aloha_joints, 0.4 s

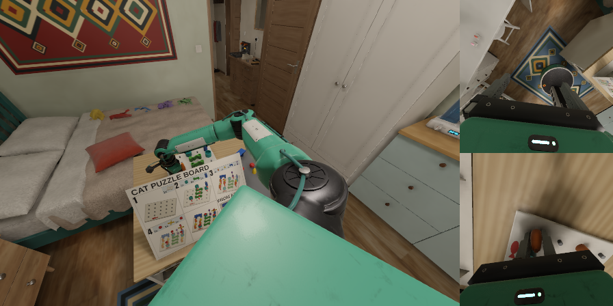R joints 72 46 -94 83 -101 71 130, 631 -316 32, 0 1 -100, 100 -1 0, 23. L joints 141 67 -125 99 110 -100 28, 519 461 447, 0 0 -100, 0 -100 0, 110. Torso joints 735. Base. Head -55 43. Camera 103 -67 694, 42 -60 -68, -82 -57 0
[2.470, 1.175, -2.184, 1.730, 1.918, -1.752, 0.484, 1.00, 1.249, 0.808, -1.645, 1.455, -1.755, 1.233, 2.264, 0.21, 0.735, 0.000, 0.000, 0.000, -0.961, 0.751]

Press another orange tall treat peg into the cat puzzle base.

[2.469, 1.176, -2.184, 1.731, 1.918, -1.750, 0.484, 1.00, 1.253, 0.808, -1.646, 1.458, -1.762, 1.237, 2.269, 0.32, 0.735, 0.000, 0.000, 0.000, -0.961, 0.751]
